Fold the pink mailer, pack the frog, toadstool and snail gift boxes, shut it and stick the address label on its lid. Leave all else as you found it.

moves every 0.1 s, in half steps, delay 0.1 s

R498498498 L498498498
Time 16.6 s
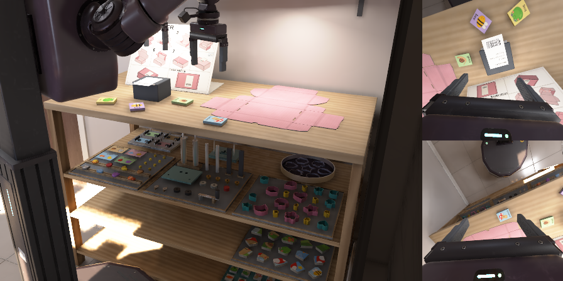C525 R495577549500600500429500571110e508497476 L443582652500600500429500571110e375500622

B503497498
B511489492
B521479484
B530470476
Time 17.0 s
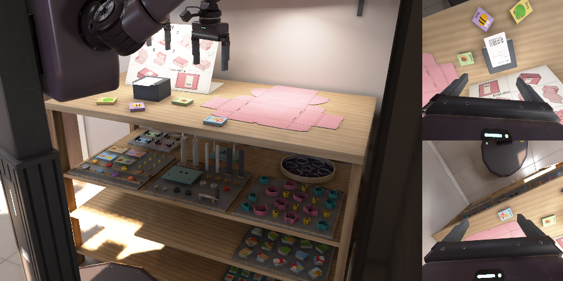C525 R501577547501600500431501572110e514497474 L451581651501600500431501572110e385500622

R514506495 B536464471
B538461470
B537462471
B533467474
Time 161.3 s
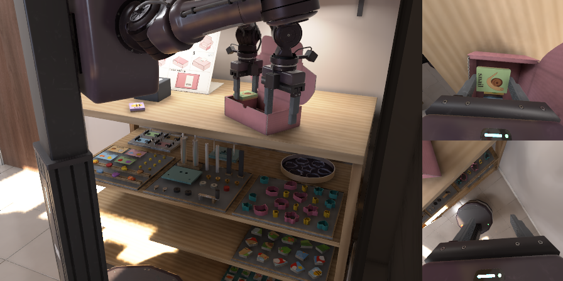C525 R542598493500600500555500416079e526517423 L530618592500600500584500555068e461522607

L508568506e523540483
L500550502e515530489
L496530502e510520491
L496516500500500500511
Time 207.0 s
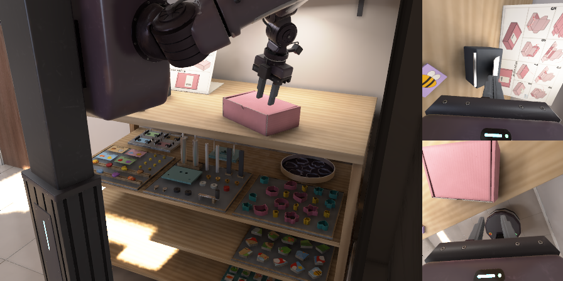C525 R543600541485596525563529427035e552510452 L433596643529571564529429564000e342537570

R583498556521510511500 L532438496500504500500
R583500556521510511500 L553458473500506500500
R579500556521510513500e505526526 L572478455500510500500
R572498552519510511500e502524532 L585494444500512500500
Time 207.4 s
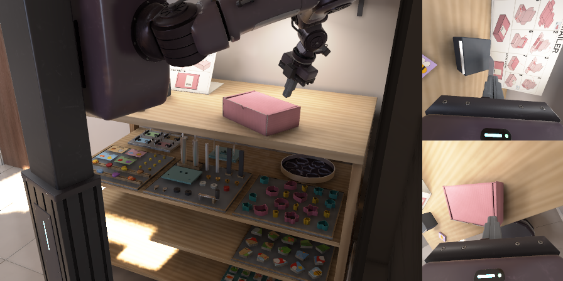C525 R561601554479589541553546429000e554516455 L444586638532571563532430563000e348537577

R552496537514506507500 L589500440500512500500
R531498522510504504500 L589500438500512500500e572492552
R512498509 L587500438500512500500e576494552
R502498500 L587498440502514500500e580496544
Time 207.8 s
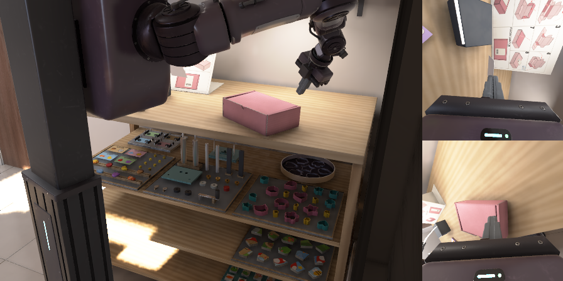C525 R570601560477585548549553431000e554519458 L464587626538571560538429560000e363536588

L587502440500514500500e584496540
L589500440500512500500e596494539
L589502438500512500500
L589500440500514500500
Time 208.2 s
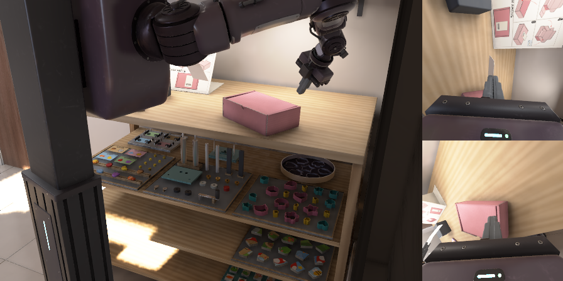C525 R570601560477585548549553431000e554520458 L484587612543571556544429556000e383535595

R498496498 L587498440500514500500
L585500440500512500500
L587500440500512500500e596494499
L589500440500514498500e594482497
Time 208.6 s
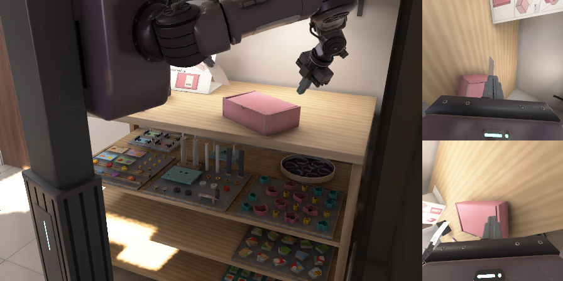C525 R570600560477585548549553431000e554519458 L504588599549571551550430551000e404534597

L587500440500514498500e591474488
L585500440500512500500e589482480
L585498440500512500500
L585498440500514500500
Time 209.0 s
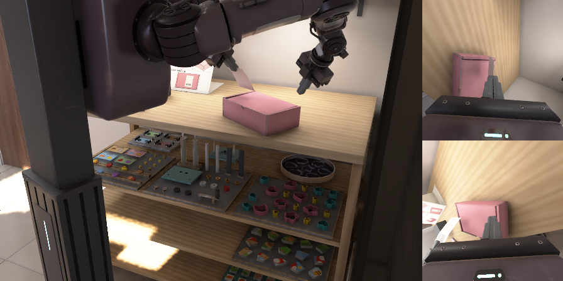C525 R570601560477585548549553431000e554519458 L524588586553571546554430546000e424530593

L581500444500512498500
L573500450500512498500
L552500463
L531498476500506500500
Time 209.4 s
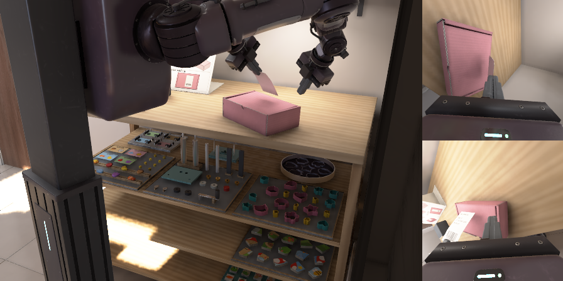C525 R570601560477585548549553431000e554519458 L540589575557571542558430541000e438531587

L513498489
hold
hold
L496498500
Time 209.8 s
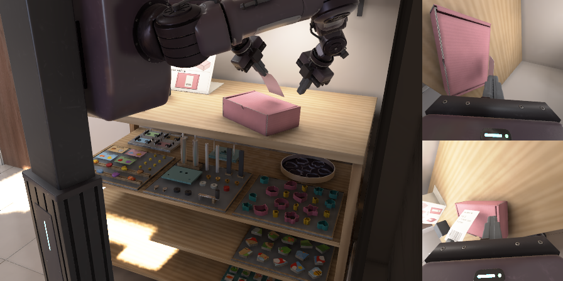C525 R570600560477585548549553431000e554519458 L542588574558571541558430540000e440531586

hold
hold
R496498500 L496498500
L494498502
hold
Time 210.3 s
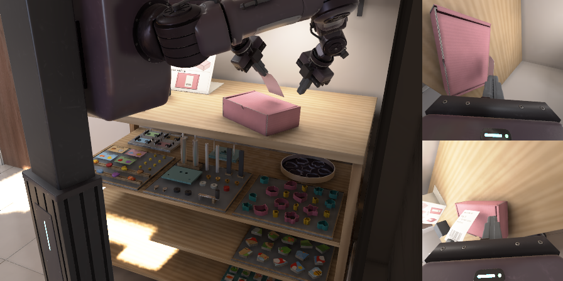C525 R570600560477585548549553431000e554519458 L542588574558571541559430540000e439531586

hold
hold
R487502511 L496524498500500498500e502508502
R479506527 L496546498
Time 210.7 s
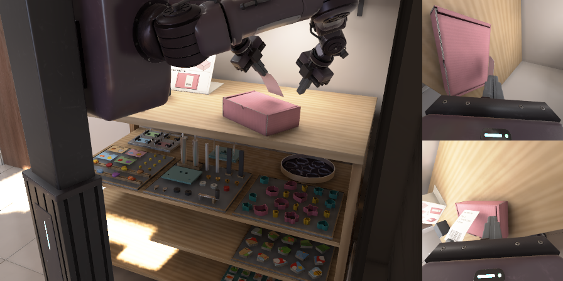C525 R569601561477584548549553431000e554519459 L542591574558571541558429540000e439532586

R466512548 L488548493500500496500
R455518564500502500500 L479542489502498494500
R449520570 L475538485504500494500
R451522566 L475538483504500492500
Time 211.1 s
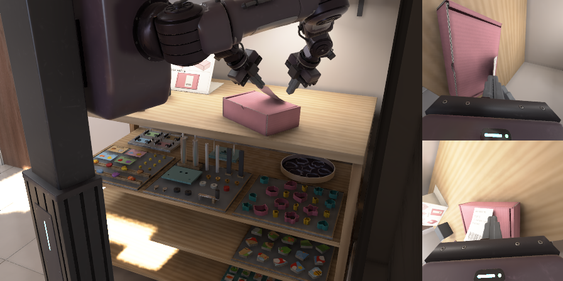C525 R560605574477585548548553430000e552522470 L539601572560568542556427539000e438537587

R461524550 L479538485506500490500
R474526533 L483538489506500490500
R487524517 L488536491506500492500e498512500
R496522506 L492528492504500494500e502506496
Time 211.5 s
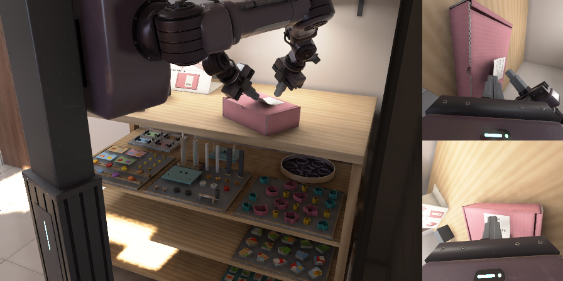C525 R555611583477585548548553430000e549527478 L535610570564562545550421536000e436541588

R500516498 L494512494502500496500e502500500
R498508498
R498504498 L496504498
hold
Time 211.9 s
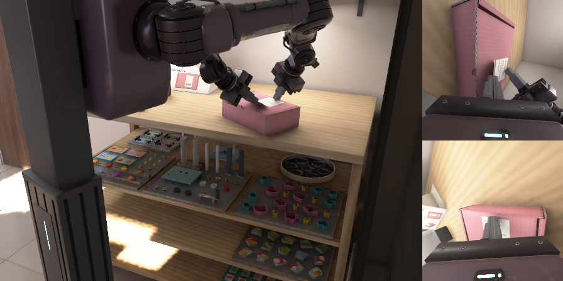C525 R555613583477584549548553430000e549528479 L535611569566559546548419534000e436541588

hold
L496496498498500502516
L496492498
R498502498500500500500 L498490498
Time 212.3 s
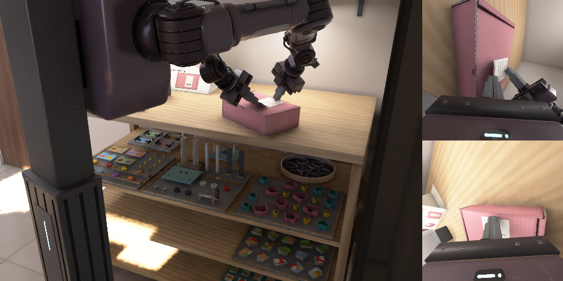C525 R555613583477584549548553430000e549528479 L535611569565560546549420535000e436541588

L496492496
L490494492
L483494489
L473494483498502500500
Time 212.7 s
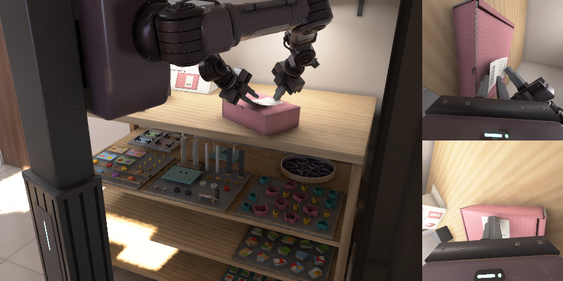C525 R555613583477584549548554431000e549528479 L533609568565560546549420535016e435541588

L465496478492502500500
L465502482484500497500
L471508487474502495500
L475510489470502495500
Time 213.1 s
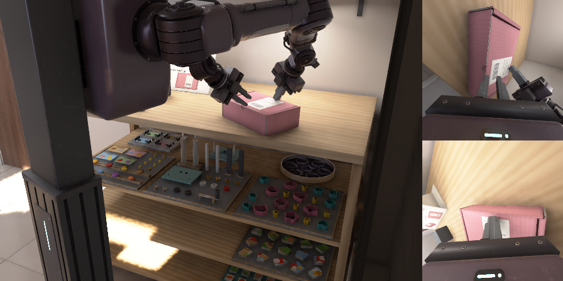C525 R555613583477584549548554431000e549529479 L526610564567564537548424544016e428542592

L476510491468504494500
L478510491468504494500
L480514491470504495500e449502510
L490534498478502497500
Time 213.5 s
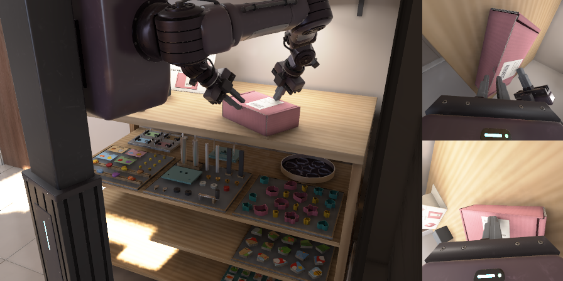C525 R555613583477584549548553431000e549529479 L522613562570568520546435560016e415543596

L502552504488502497500
L510550508494502500500
L512534509498500500500
R490502494 L506516504
